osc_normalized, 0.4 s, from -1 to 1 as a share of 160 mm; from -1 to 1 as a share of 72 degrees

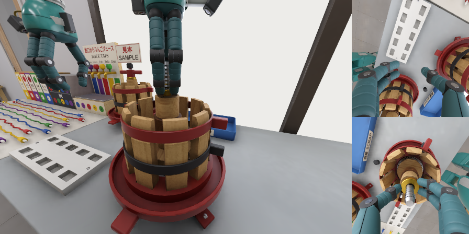R 371 167 222, -1 0 -100, -83 -56 1, 31, tips 0 -26 145, 12 22 146, -12 22 146. L 322 414 218, 0 -1 -100, 90 44 0, 45, tips 0 31 145, 12 -30 147, -12 -31 147. Base. Head 30 23. Camera 189 46 249, 80 46 -38, 49 -87 0

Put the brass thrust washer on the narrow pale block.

[0.002, 0.002, -0.020, 0.000, 0.000, 0.000, 0.43, 0.000, -0.078, 0.019, 0.000, 0.058, 0.011, 0.000, 0.060, 0.012, 0.000, 0.000, 0.000, 0.000, 0.000, 0.000, 0.29, 0.000, 0.000, 0.000, 0.000, 0.000, 0.000, 0.000, 0.000, 0.000, 0.000, 0.000, 0.000, 0.000, 0.000]
